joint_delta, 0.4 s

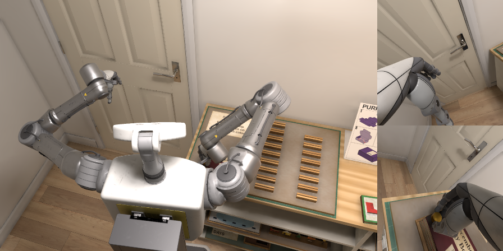R joints 90 41 -119 128 -163 55 -71, 449 -93 93, 0 0 -100, 85 52 0, 21, tips 15 32 134, 25 69 135, 6 68 135, -11 43 71. L joints 39 69 -19 131 60 -94 55, 585 337 397, 0 0 -100, -100 0 0, 104, tips 9 10 133, 25 -112 135, 7 -113 135, -11 -113 131. Torso joints 822. Base. Camera -467 -243 1523, 61 14 -78, 15 -99 -6

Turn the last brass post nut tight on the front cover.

R475495528502526568535482t501516495i499493497m500494497r500500497 B500500500
